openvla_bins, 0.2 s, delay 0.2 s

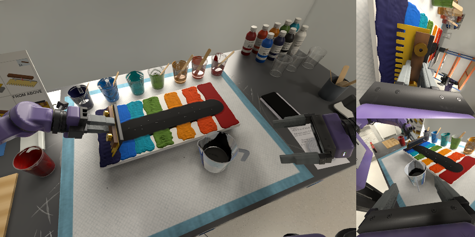R 267 57 447, -87 17 46, 16 -78 60, 94. L -230 23 577, 80 10 60, 50 -66 -56, 27. Base. Head -5 52. Camera 565, 0 -61 -79

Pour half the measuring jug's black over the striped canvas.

128 128 128 128 128 128 255 148 122 133 128 130 127 1 128 128 128 128 128
